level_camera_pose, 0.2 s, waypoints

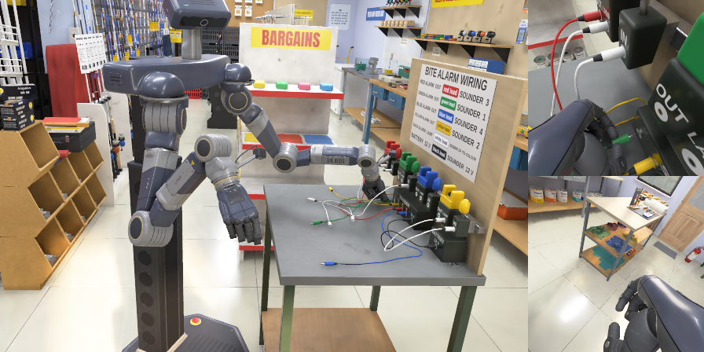R -2 478 899, 24 97 9, 35 0 -94, 8, tips 17 30 106, 18 63 108, 7 44 74, -10 40 66, -21 39 60. L 508 640 1570, 50 83 -26, 2 -31 -95, 1, tips 18 -35 107, 18 -56 109, 6 -45 62, -10 -44 55, -22 -42 50. Base. Camera 661, 2 33 94, 100 -5 0
R499619475524597509535500406008t500500500i500500500m500500500r500500500l500500500 L627660643550583474502469405001t500500500i500500500m500500500r500500500l500500500 B500500500

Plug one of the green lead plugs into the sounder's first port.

Rl501500499 L629660643550583474502469405000t500490494i502510494
